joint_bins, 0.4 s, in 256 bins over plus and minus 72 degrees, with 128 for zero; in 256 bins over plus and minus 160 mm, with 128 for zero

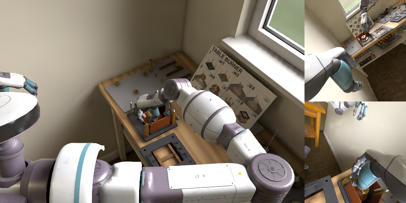R joints 93 92 -72 127 113 -54 -42, 498 -347 145, 1 3 -100, 38 92 3, 19, tips 21 38 153, 33 78 154, 9 78 154. L joints 67 47 -15 137 85 -98 5, 500 170 257, 1 0 -100, -49 87 0, 58, tips 21 -19 153, 30 -97 154, 6 -97 155. Torso joints 452. Base. Camera -247 -382 1100, 66 1 -75, 1 -100 0

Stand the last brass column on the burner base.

129 113 133 112 120 123 139 73 128 124 128 128 132 128 128 132 128 128 128 128 128 128 128 128 124 128 128 128 128 128 128 128 128 128 128 128 128 128
